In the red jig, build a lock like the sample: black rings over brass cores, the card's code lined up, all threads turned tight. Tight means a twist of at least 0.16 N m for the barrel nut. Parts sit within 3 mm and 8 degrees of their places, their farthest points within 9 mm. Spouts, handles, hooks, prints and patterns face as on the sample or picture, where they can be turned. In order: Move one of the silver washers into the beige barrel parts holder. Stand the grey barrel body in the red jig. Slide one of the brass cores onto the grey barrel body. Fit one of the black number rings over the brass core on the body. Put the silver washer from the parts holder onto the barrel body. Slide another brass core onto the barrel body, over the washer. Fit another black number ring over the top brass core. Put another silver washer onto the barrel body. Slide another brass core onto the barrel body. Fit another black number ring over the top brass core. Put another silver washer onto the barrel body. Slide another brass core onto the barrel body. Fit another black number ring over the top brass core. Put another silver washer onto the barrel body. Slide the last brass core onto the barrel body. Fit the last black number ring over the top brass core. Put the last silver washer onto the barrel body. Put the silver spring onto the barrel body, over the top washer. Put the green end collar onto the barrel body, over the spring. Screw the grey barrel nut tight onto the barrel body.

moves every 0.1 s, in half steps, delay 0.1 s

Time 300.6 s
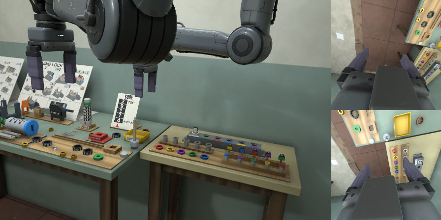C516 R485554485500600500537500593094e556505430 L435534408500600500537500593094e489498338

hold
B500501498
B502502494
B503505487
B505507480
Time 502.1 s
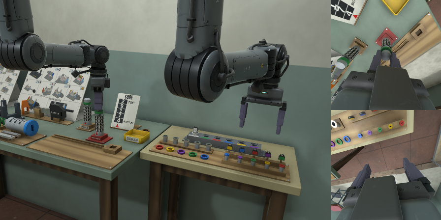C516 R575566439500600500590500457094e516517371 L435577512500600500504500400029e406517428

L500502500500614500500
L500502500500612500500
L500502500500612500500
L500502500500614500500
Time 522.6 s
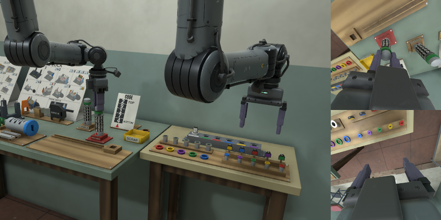C516 R575566439500600500590500457094e516517371 L435578512500600501455500589029e405515439

hold
hold
L500500500500500500510
hold
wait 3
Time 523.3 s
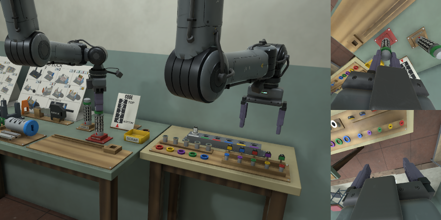C516 R575566439500600500590500457094e516517371 L435578512500600500465500593029e405515440

hold
L500500500500474500500
L500500500500428500500
L501500498500398500500
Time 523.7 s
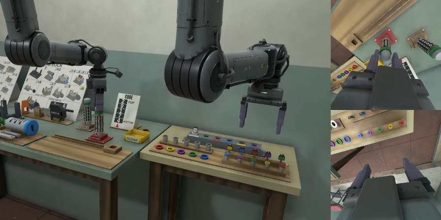C516 R575566439500600500590500457094e516517371 L435578512500600500457500590039e405515440

L501500498500390500500
L500500500500390500500
L500500500500390500500
L500500500500390500500
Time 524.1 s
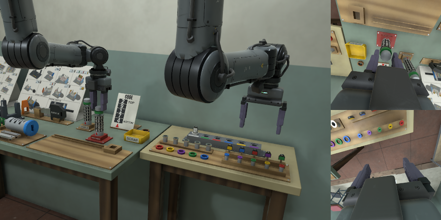C516 R575566439500600500590500457094e516517371 L435578512500600500405500530039e407516433

L500500500502390501500
L500500500502390501500
L500500500500390500500
L500500500500390500500
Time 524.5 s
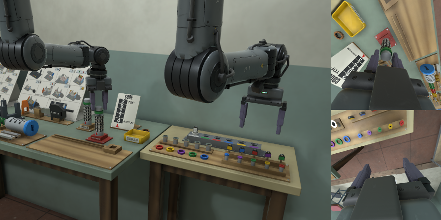C516 R575566439500600500590500457094e516517371 L435578512500600500415500448039e406517429

L500500500500390500500
L500500500500390500500
L500500500500390500500
L499500502502390501500
